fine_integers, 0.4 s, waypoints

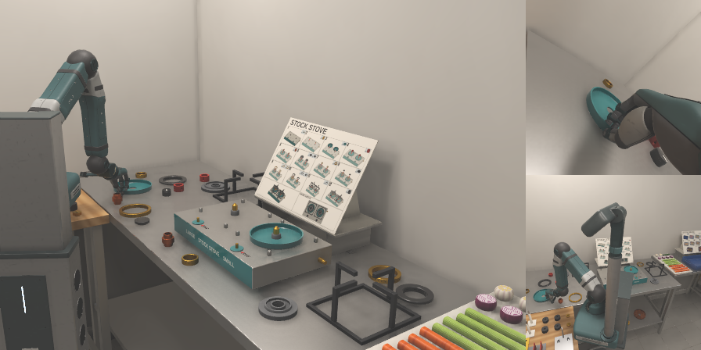R 519 -158 17, 31 -11 -94, 88 -34 33, 0, tips 15 40 123, 23 54 125, 7 55 125. Base. Camera -1528 -564 695, 95 -7 -29, -7 -100 1
51898,-15783,1722,23518,16183,2775,0,1529,3997,12302,2342,5359,12514,693,5482,12470,0,0,0

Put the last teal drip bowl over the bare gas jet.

50453,-17749,7946,23875,15590,2590,0,1718,5392,11767,2184,4633,12238,549,4776,12141,1,0,1
